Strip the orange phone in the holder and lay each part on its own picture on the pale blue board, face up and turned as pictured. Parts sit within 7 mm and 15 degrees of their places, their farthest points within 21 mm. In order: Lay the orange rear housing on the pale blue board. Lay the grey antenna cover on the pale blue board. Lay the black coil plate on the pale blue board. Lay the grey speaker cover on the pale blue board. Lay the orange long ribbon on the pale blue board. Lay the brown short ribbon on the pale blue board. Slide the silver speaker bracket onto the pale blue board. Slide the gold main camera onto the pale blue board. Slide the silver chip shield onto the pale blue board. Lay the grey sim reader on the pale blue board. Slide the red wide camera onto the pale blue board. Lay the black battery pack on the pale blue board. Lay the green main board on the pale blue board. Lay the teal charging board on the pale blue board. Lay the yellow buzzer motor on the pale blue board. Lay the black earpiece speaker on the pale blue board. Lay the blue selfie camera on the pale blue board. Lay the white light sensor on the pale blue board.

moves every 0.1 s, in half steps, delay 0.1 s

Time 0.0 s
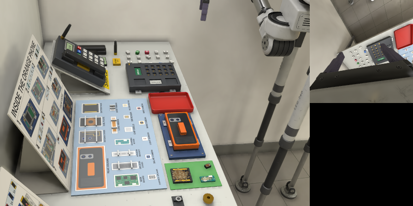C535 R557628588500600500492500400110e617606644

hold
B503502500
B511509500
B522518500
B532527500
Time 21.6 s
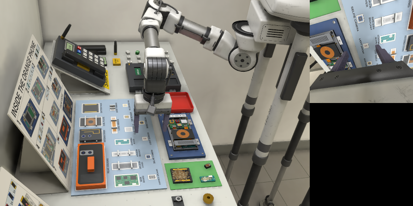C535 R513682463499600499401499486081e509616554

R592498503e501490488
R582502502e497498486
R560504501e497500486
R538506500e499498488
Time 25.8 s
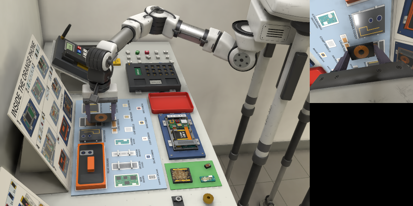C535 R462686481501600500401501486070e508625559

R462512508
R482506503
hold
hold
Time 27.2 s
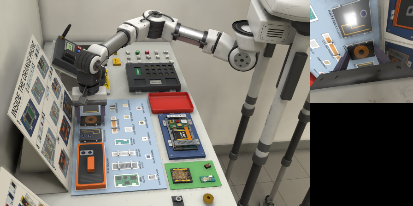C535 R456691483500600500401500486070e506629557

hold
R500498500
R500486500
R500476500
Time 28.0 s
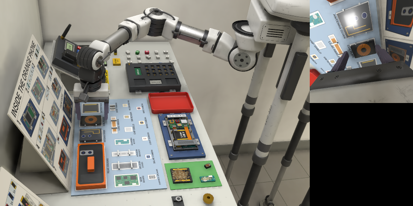C535 R458687482500600499400500493080e507627558

R567490477500538500500
R571490475500540500500
R573492472500540498500
R575492472500538498492
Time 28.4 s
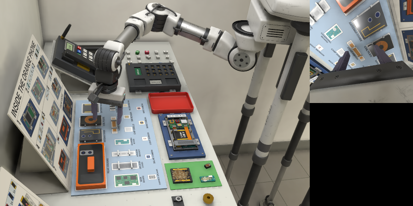C535 R472685477499600499402499521072e508623560

R573492472500538500500
R573494474500540500492
R575494474500540498500
R575494474500538498492
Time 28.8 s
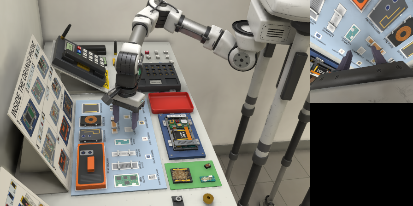C535 R490683470500600500414500551057e509617558

R573494472500538500500
R573496472500540500492
R573496474500540498500e495498478
R573496474500540498492e489518477
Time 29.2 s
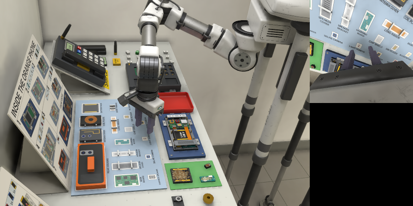C535 R504682465499600500430500571041e510613555

R573498474500540500500e491508474
R573498474500538500496e498488468
R573498474500538500500e496492464
R573500474500540500500e490512461
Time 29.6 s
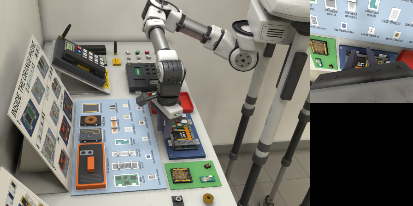C535 R521681459499600500455500590029e508613547

R567500473500540500500e490512459
R561502477500538500500
R545504484500530498500
R528506491500522498500
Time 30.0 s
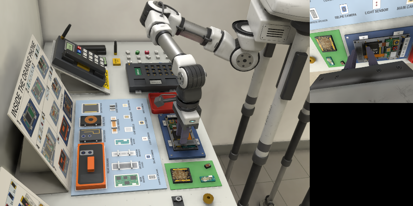C535 R533682454499600500478500598029e507614541

R512504495
hold
hold
hold
R498508500
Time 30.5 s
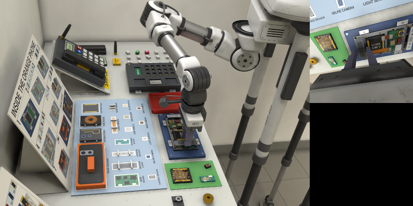C535 R536682453500600500485500599029e507613538

R498514500498502500500
R500516500
R500512502500500500500
hold
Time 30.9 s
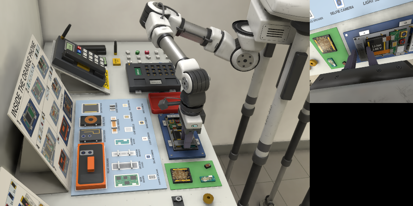C535 R536685453500600499486501599029e507614538

hold
R500500500500500500492
hold
hold
hold
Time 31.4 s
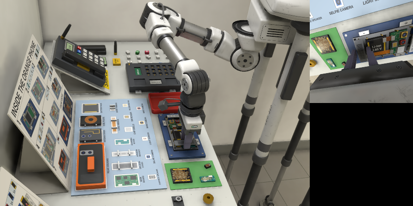C535 R535685453500600500486500599021e507614538

R500500500500500500492
hold
R500498500500500500492
R500492500
R500482500
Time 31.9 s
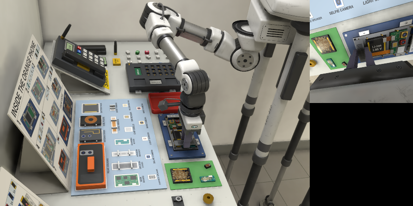C535 R535685453500600500486500599020e507614538

R500470500
R498470500
R490480496
R478490491
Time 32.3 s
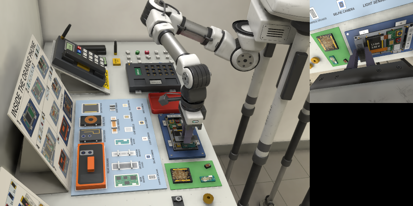C535 R535680453500600499486501599020e508612539

R457498480
R437502471
R424506464
R418510462
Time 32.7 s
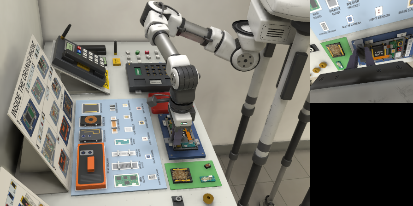C535 R525680448500600500486500599020e507613537

R416514462
R416516460
R414516460
R416518460
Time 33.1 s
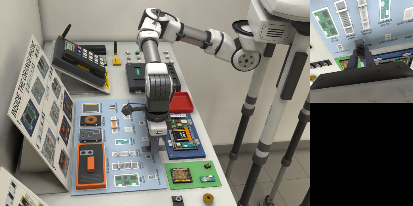C535 R507683440500600500486500599020e506617531

R420520464
R429520468
R449518475
R469514484
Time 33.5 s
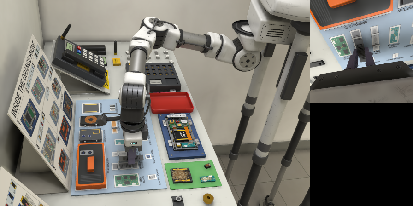C535 R491687433500600500486500599020e505622523

R484508493
hold
hold
hold
hold
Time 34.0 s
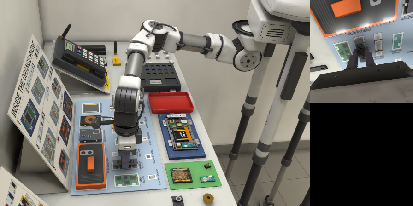C535 R488688432500600500486500599020e505624520

hold
hold
R502500500
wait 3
R500510500
R498518500500500500510
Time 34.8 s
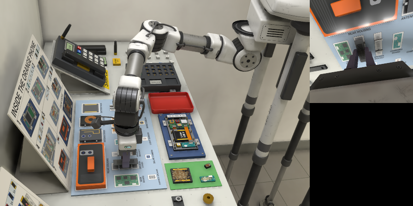C535 R488688432500600500486500599020e505624520

R500514500
R500504500
hold
hold
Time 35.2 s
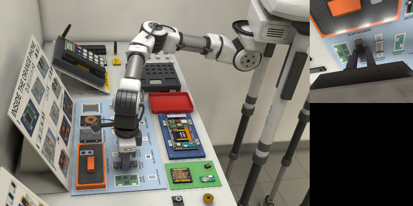C535 R488691432500600500486500599030e505625520

hold
R500498500
R500488500
R502478502
R510478506
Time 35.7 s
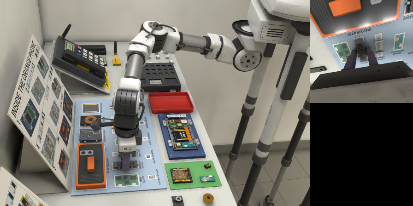C535 R488689432500600500486500599030e505625520

R523484511
R547486522
R569486531500500500492e498490538
R582486540e500486544
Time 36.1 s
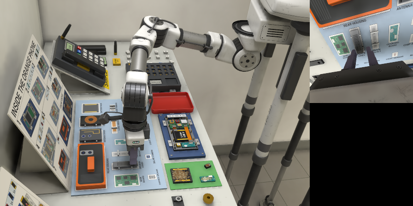C535 R495686435500600500486500599030e505622524

R590488542
R594490545
R594492545500500498494
R594494545
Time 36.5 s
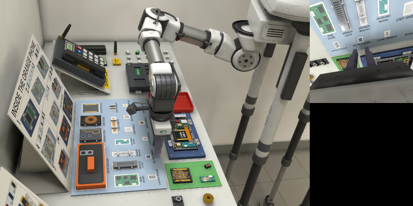C535 R515683444499600499486501599016e506618533

R594496545
R588498542
R578502538
R557504527
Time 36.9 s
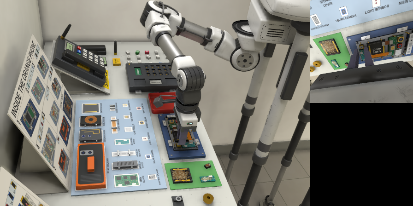C535 R534682453499600499486501599016e507613539

R535506516
R516506507
hold
hold
